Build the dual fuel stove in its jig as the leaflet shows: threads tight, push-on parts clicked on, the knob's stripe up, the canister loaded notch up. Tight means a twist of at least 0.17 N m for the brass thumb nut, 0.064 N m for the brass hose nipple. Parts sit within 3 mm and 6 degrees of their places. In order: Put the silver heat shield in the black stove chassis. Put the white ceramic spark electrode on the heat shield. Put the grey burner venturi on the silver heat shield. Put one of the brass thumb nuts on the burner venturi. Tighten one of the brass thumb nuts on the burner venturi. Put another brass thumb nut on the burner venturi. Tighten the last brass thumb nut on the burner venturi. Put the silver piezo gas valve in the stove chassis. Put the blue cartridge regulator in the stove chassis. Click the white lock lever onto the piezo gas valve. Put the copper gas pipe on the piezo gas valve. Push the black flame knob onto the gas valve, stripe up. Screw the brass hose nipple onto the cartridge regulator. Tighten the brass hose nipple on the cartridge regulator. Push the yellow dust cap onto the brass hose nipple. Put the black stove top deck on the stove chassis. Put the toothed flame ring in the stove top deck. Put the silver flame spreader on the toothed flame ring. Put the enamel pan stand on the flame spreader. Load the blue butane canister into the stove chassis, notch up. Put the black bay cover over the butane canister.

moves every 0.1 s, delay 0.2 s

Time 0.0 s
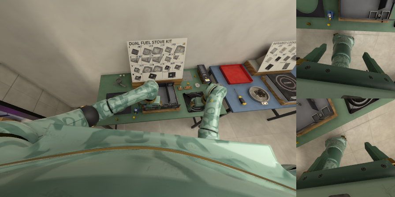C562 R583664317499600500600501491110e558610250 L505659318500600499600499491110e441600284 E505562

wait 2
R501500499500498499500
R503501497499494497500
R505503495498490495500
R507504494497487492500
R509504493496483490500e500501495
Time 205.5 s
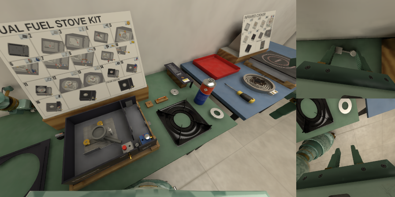C550 R608575296500600500594500535032e641534233 L332634341493592540598500518059e374551266 E500550

L500483500
L500485499
L500491499
L500496499
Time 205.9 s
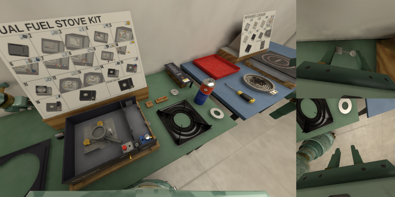C550 R608575296500600500594500535032e641534233 L332628341492592540598500518059e372547264 E500550

hold
hold
hold
L502494493499503501500
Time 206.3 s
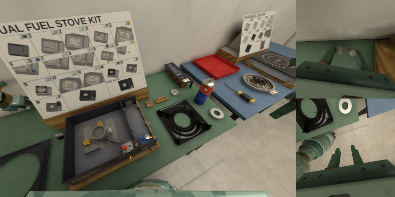C550 R608575296500600500594500535032e641534233 L332626340493592540598500518059e371546263 E500550

L503488483498508502500
L504479469496515503500
L507472458494521504500
L511468452492526505500
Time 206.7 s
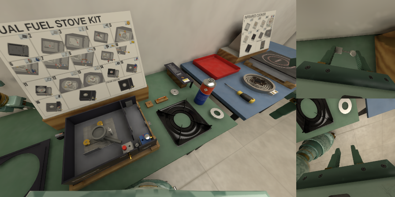C550 R608575296500600500594500535032e641534233 L333623336493592538599503510059e369543258 E500550

L514467451492529505500
L518467453492531505500
L522469455491533505500
L525472460491533504500
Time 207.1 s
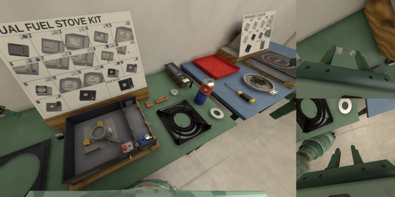C550 R608575296500600500594500535032e641534233 L337609317499595530595510471059e364539237 E500550

L527474465492534503500e503504474
L530478470493533502500e502505480
L533480474493534501500e502504485
L535483478493534501500e501501491
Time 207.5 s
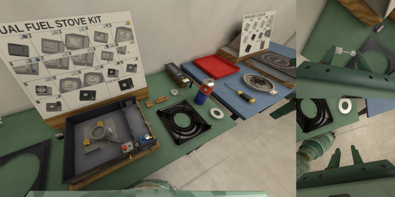C550 R608575296500600500594500535032e641534233 L350596299505598518567510426059e364541219 E500550

L536484481494535501500e500500495
L538487485494535500500e499499499
L540489488495535499500
L541491491495534499500
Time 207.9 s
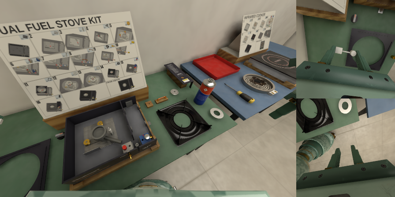C550 R608575296500600500594500535032e641534233 L362591292508599507529505404059e364542216 E500550

L542493493496534498500
L544495496496535498500
L545496497497534498500
L547498499497534498500
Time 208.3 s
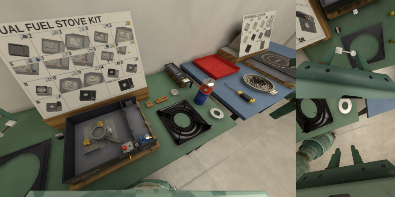C550 R608575296500600500594500535032e641534233 L382587289510599496474498403059e364540220 E500550

L549499500497535497500
L549501501497534497500
L550502502498534498500
L551504502498534498500
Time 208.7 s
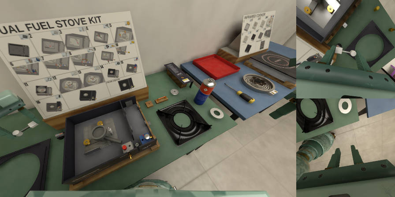C550 R608575296500600500594500535032e641534233 L399587288509599488436496423059e363538228 E500550

L552505501498534498500e508492550
L553506500498534498500e513490553
L554506500498534499500
L556508498498534499500
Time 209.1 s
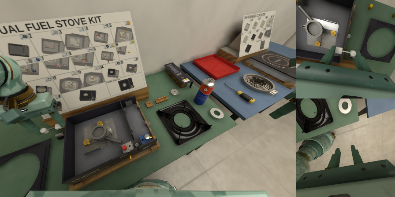C550 R608575296500600500594500535032e641534233 L420589289503598482407496463059e365536246 E500550

L557509497498535499500
L558510495497535500500
L558511494496533501500
L559511491496533502500
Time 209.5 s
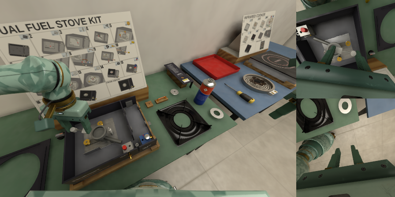C550 R608575296500600500594500535032e641534233 L446593288491597479402495519059e381533279 E500550

L560512489495534502500
L559512487494533503500
L558513487493533503500
L554512487493531503500
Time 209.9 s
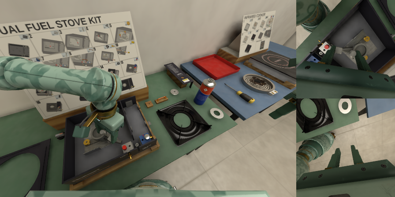C550 R608575296500600500594500535032e641534233 L470598284477595480422495563059e411536301 E500550

L547511488493528503500
L535509491494521503500
L523506494496514502500
L512503497498508500500
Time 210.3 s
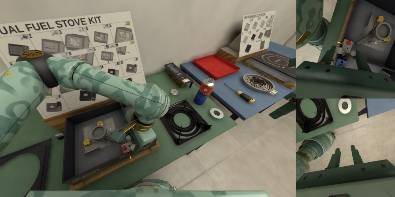C550 R608575296500600500594500535032e640534233 L487602280465592482450498587059e434539308 E500550

hold
hold
hold
L500501499499499501500
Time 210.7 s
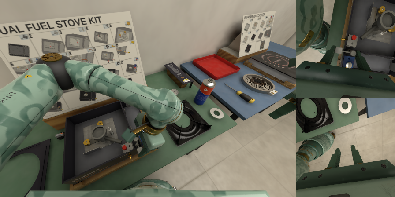C550 R608575296500600500594500535032e640534233 L492603279463591483459500591059e443541308 E500550

L499503498
L499505499
L499506499
L500511500
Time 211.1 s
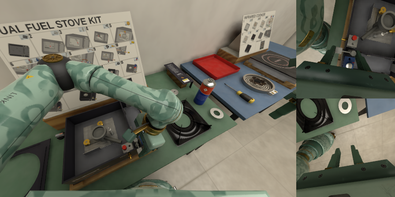C550 R608575296500600500594500535032e640534233 L492604279462591482458501591059e443542308 E500550

L500516500
L500518500
L500518499500500500500
L499516499
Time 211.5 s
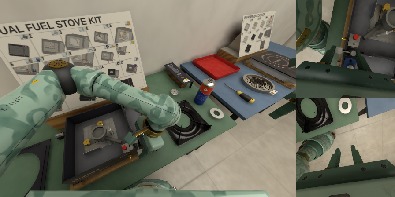C550 R608575296500600500594500535032e640534233 L492610279462591482458501591059e443546307 E500550

L499513500
L500509500
L500507499
L500507500
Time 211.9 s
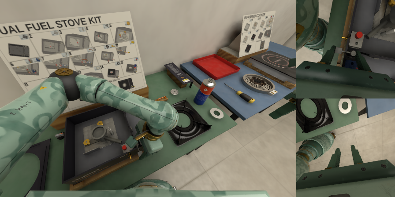C550 R608575296500600500594500535032e640534233 L492616279462591482458501591059e443551307 E500550

L500508500
hold
hold
L499504500
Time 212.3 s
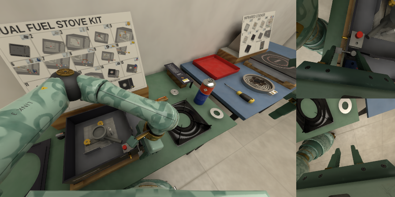C550 R608575296500600500594500535032e641534233 L492616279461590482458501591059e444552307 E500550

L499501499
L500498499
L500497500
hold
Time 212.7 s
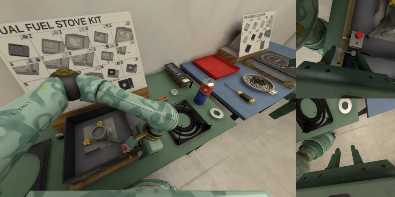C550 R608575296500600500594500535032e640534233 L492616278462591482458501591059e444552306 E500550

hold
L500497499
hold
L500497500500500500510
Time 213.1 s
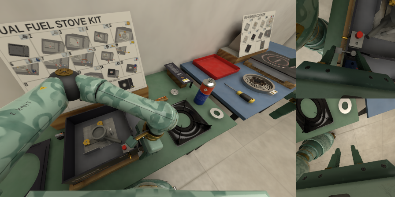C550 R608575296500600500594500535032e640534233 L492616278462591481458501591059e443552307 E500550

L500497500500500500508
hold
hold
hold
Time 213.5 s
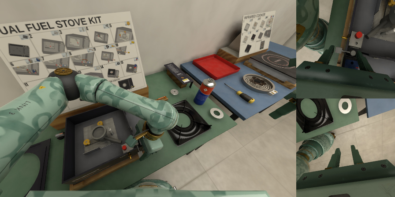C550 R608575296500600500594500534032e640534233 L492615279462591481458502591067e443551307 E500550

L500495500
L500489500
L500481499
L500476499
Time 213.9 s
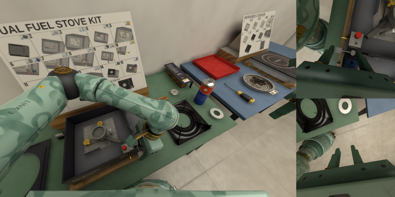C550 R608575296500600500594500535032e640534233 L492614279462591481458501591067e443550307 E500550

L500478500
L500484500
L499492499
hold
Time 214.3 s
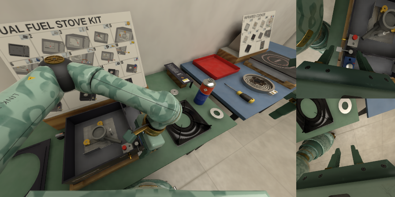C550 R608575296500600500594500535032e640534233 L492605279462591482458501591067e443543308 E500550

hold
L500500500
R499500500500499500496 L500499501501499500500
R493503505500496500500 L496496503503496501500
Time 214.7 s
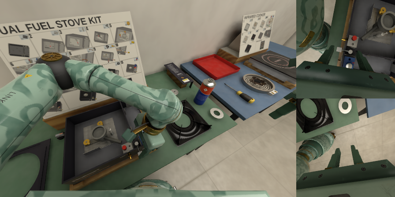C550 R608575296500600500594500535032e640534233 L492604278462591481458501591067e443541308 E500550

R485508511500492500500 L492492506506491502500
R473514520500486500500 L486486512510483503500
R462519527500479500500 L480481517513476503500
R455522533500476500500 L477478519516472503500
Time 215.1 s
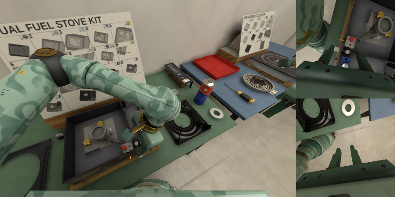C550 R603577300500600500591500542028e640536237 L490602280462591483450495587067e442538308 E500550

R453524535500474500500 L476476519517470503500e475465493
R452525535501473500500 L476475518517469503500
R452525535501474500500 L476476517516469502500
R451524535501474500500 L475476517516469501500
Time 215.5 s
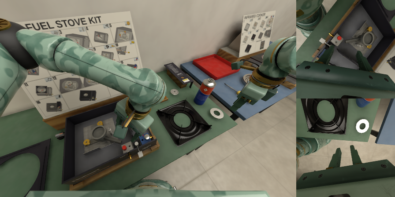C550 R585587313500600499570501571028e635546259 L480592289464593490420475555067e432524306 E500550

R452525535501473500500 L475476516516469500500
R452525535501473500500 L475477515515469499500
R452525536501473500500 L475479514515469499500
R452525536501474500500e446530530 L474482512514468498500
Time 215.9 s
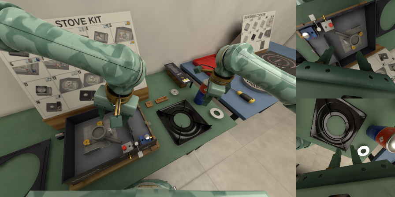C550 R565598328500600499538501593028e620558279 L470582296467594495406467507067e420510300 E500550

R451525536501473500500e441530525 L472485511514468497500
R451525536501473500500 L470491509513468497500
R453524535501474500500 L469495508512468496500
R454524534502475501500 L467498507512467495500
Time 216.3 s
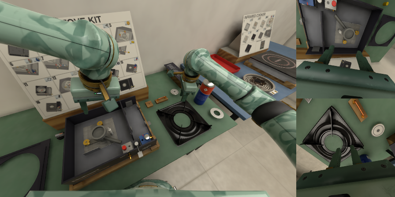C550 R544609343501600498500502600028e597569293 L458575301471596500413474458067e407501290 E500550

R459522531502477500500 L467499505511467495500
R468517524502481500500 L467500503510466495500
R479510516502488500500 L467500502509467495500
R491505508502494500500 L468500500508467494500
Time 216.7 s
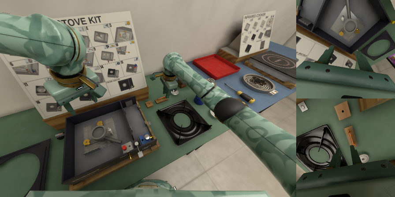C550 R526618356501600498465502594028e571574299 L445575304477597504443490418067e393501279 E500550

L468499498507466494500e468521470
L467499496506466494500e469529470
L467500496505466494500e473530470
L467500494504466494500e476530468
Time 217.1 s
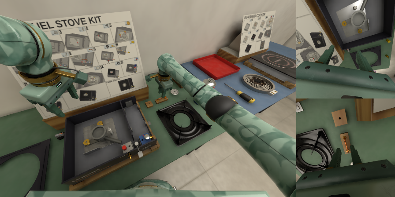C550 R522620359501600499458501591028e563572300 L431575304484599505489503401067e380506266 E500550

L467500492503466494500e480530468
L466500491502466495500e482533468
L467499491501466495500
L466500490500465495500
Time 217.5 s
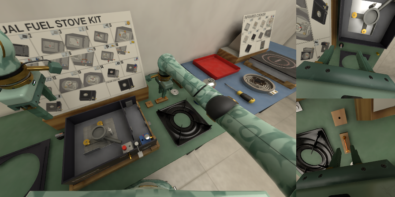C550 R522620359501600500458500591028e563572300 L417575301491599504539508408067e369520252 E500550

R500499500 L467499489500465496500
L468500488499467496500
L470500489498469497500
L477499492498476498500
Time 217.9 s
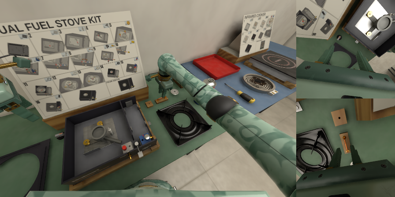C550 R522620359501600500458500591028e563572300 L403575297497600502579504439067e364532239 E500550

L485499494498484499500
L492499497499492500500
hold
hold
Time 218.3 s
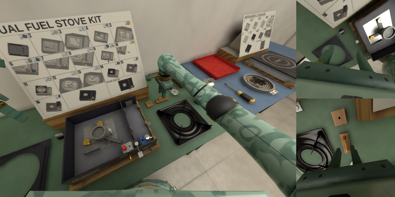C550 R522620359501600500458500591028e563572300 L394575294500600499594499466067e363540232 E500550

hold
R501503500
R502507501
R502512501500500501500
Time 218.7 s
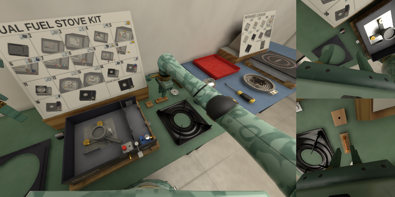C550 R522620359501600500458500591028e563572300 L394575294500600499594500467067e363540232 E500550

R502516501
R502517501
R501515501
R500511500
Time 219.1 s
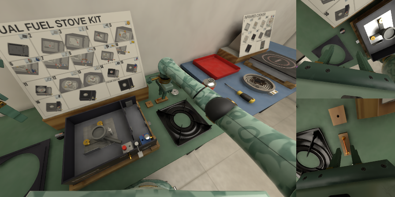C550 R523626360500600500458500591028e563574299 L394575294500600499594500467067e363540232 E500550

R500506500
hold
R500500500500500500500
hold
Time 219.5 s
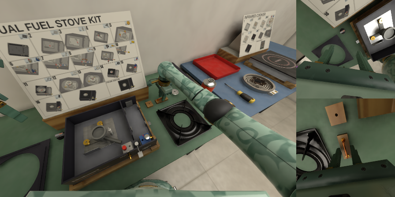C550 R523630360500600500458500591028e562575299 L394575294500600499594500467067e363540232 E500550

hold
R500499499500500500472
hold
hold
